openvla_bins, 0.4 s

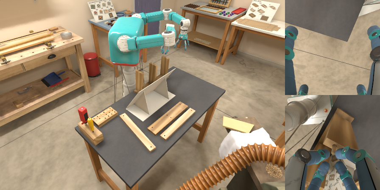R 201 -390 1641, -14 83 55, 52 53 -67, 17, tips 0 -15 123, 15 0 123, 0 15 124, -15 0 123. L 377 -470 1726, 0 77 64, -95 21 -25, 126, tips 0 73 123, 73 0 123, 0 -73 123, -73 0 123. Base. Camera 1033, 1 -76 -65

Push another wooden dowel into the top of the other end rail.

129 130 127 136 134 121 4 128 133 129 121 128 129 128 122 128 134 128 128 128 128 128 128 128 128 255 128 128 128 128 128 128 128 128 128 128 128 128 128 128 128
